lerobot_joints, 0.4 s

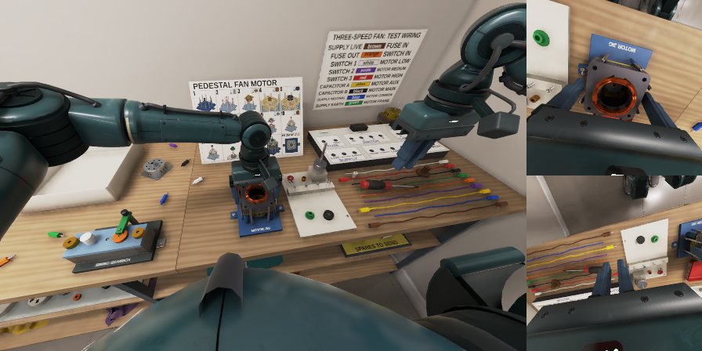R joints 121 80 -99 121 -74 106 -137, 336 -351 231, 0 -1 -100, 1 100 -1, 13. L joints 99 6 -105 89 100 -75 82, 419 -47 79, -1 -1 -100, -1 100 -1, 102. Torso joints 382. Base. Head -10 45. Camera 109 -13 472, 70 -12 -71, -17 -99 0
{"right_j1.pos": 121.0, "right_j2.pos": 80.4, "right_j3.pos": -98.5, "right_j4.pos": 121.4, "right_j5.pos": -74.0, "right_j6.pos": 106.1, "right_j7.pos": -136.5, "right_grip.pos": 12, "left_j1.pos": 98.6, "left_j2.pos": 5.6, "left_j3.pos": -105.5, "left_j4.pos": 89.1, "left_j5.pos": 99.9, "left_j6.pos": -75.4, "left_j7.pos": 81.7, "left_grip.pos": 93, "t1.pos": 381.9, "forward.pos": 0.0, "left.pos": 0.0, "turn_left.pos": 0.0, "pan.pos": -9.5, "tilt.pos": 45.0}

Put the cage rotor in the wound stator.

{"right_j1.pos": 116.6, "right_j2.pos": 70.1, "right_j3.pos": -98.9, "right_j4.pos": 111.8, "right_j5.pos": -75.8, "right_j6.pos": 101.8, "right_j7.pos": -136.9, "right_grip.pos": 22, "left_j1.pos": 103.7, "left_j2.pos": 7.1, "left_j3.pos": -100.1, "left_j4.pos": 89.8, "left_j5.pos": 104.6, "left_j6.pos": -81.6, "left_j7.pos": 81.0, "left_grip.pos": 93, "t1.pos": 381.9, "forward.pos": -0.2, "left.pos": -0.1, "turn_left.pos": 0.0, "pan.pos": -9.4, "tilt.pos": 45.0}
